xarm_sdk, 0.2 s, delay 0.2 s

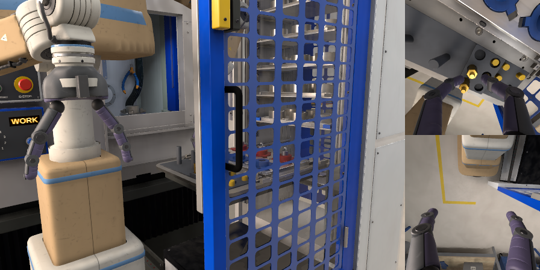R 340 -65 184, 0 0 -100, 0 100 0, 126, tips 0 -74 146, 0 74 147. L 50 399 74, 0 0 -100, 86 51 0, 31, tips 0 24 146, 0 -23 146. Base. Camera 833 -186 304, -80 58 -17, 59 81 -2
right.set_servo_cartesian([339.7, -64.8, 183.5, -180.0, -0.2, -179.9])
right.set_gripper_position(850)
right.move_thumb(0.0, -74.4, 146.1)
right.move_index(0.0, 73.6, 146.7)
left.set_servo_cartesian([50.4, 399.1, 74.2, 180.0, 0.2, 121.0])
left.set_gripper_position(208)
left.move_thumb(0.0, 24.1, 146.3)
left.move_index(0.0, -23.3, 146.4)
base.move(0.0, 0.0, 0.0)

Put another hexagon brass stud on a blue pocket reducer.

right.set_servo_cartesian([339.8, -64.8, 183.4, -180.0, -0.2, -179.9])
left.set_servo_cartesian([49.8, 398.8, 46.5, 180.0, 0.3, 121.0])
left.move_index(0.0, -23.4, 146.3)
base.move(0.0, 0.2, 0.0)
